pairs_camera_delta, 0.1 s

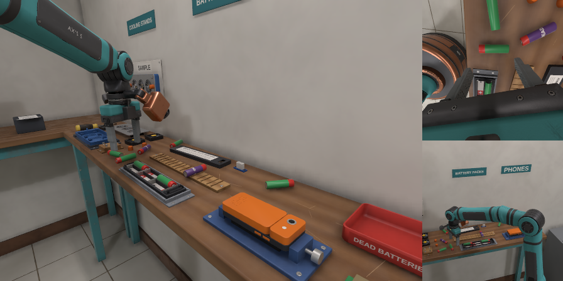R -263 6 735, 4 96 28, 49 -26 83, 80. Camera 271, -4 -96 -28

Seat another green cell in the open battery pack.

position x=-14 y=+0 z=+17 rotation rx=+0.6 ry=+11.8 rz=+4.0
